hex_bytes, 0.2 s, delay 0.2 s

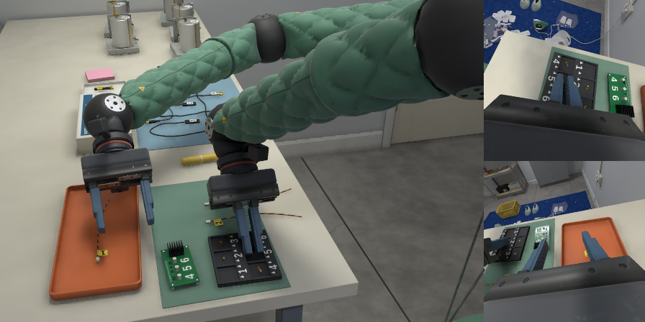R -188 508 686, 25 47 -85, -96 0 -29, 66. L 15 552 672, 17 68 -71, -97 0 -23, 7. Camera 571, 0 50 86, 100 0 0

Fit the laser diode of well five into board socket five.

800800800800800800666800800800800800800FEE
